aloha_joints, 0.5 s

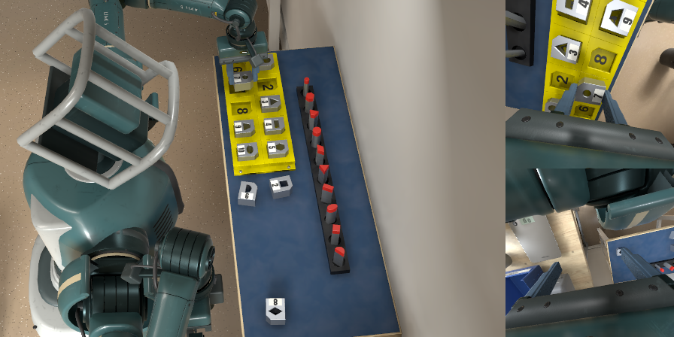R joints 170 76 -110 134 -33 115 -111, 180 -281 304, 0 0 -100, 0 100 0, 110. L joints 102 97 -104 117 -92 88 -66, 322 450 49, 0 -1 -100, -100 -6 0, 46. Torso joints 371. Base. Camera 218 -812 1429, 6 58 -81, 99 -11 -1
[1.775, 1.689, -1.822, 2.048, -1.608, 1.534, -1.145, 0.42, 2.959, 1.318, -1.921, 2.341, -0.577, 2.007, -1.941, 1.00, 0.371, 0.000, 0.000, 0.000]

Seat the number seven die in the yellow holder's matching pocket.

[1.749, 1.724, -1.835, 2.030, -1.624, 1.500, -1.265, 0.33, 2.960, 1.319, -1.921, 2.342, -0.577, 2.007, -1.941, 1.00, 0.371, 0.000, 0.000, 0.000]
